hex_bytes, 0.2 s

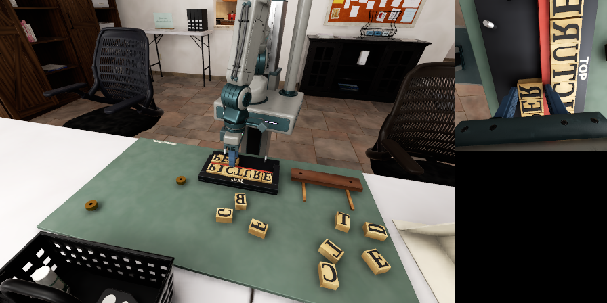R 26 427 564, 0 100 0, -24 0 -97, 46. Base. Camera 476, 1 57 82, 100 -1 0

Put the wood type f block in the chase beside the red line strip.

7FC7FE7E98008008007DF800800800
